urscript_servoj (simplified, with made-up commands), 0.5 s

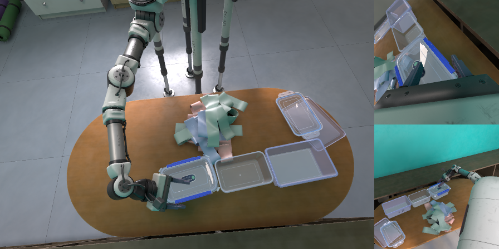R joints -23 94 -113 31 -16 75 -72, 694 566 86, -49 60 -63, 86 47 -22, 70. Torso joints 381. Camera 718 670 821, -29 -33 -90, -65 76 -7
servoj([-0.4077, 1.6373, -1.9738, 0.5367, -0.2839, 1.3135, -1.2526])
rq_move(92)
set_torso([0.381])

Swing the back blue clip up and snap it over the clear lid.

servoj([-0.3981, 1.6406, -1.9868, 0.5908, -0.3217, 1.2474, -1.2961])
rq_move(3)
set_torso([0.380])
